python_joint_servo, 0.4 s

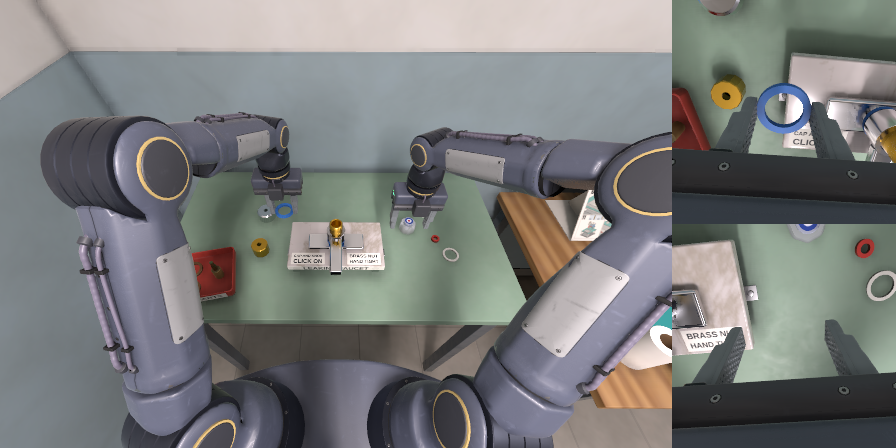R joints 4 29 17 96 -32 64 28, 476 -185 147, 0 0 -100, -1 -100 0, 72. L joints -25 40 -19 83 -9 63 14, 526 135 146, 0 0 -100, -1 -100 0, 47. Torso joints 506. Base. Head 0 52. Camera 48 -1 693, 61 0 -79, 0 -100 0
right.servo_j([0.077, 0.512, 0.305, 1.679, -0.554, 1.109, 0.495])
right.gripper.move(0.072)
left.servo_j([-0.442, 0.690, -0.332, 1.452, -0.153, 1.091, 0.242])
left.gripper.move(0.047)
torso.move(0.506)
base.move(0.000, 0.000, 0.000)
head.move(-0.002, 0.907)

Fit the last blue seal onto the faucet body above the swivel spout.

right.servo_j([0.283, 0.513, 0.239, 1.711, -0.570, 0.980, 0.266])
left.servo_j([-0.602, 0.701, -0.306, 1.453, -0.143, 1.137, 0.413])
left.gripper.move(0.037)
head.move(-0.003, 0.906)
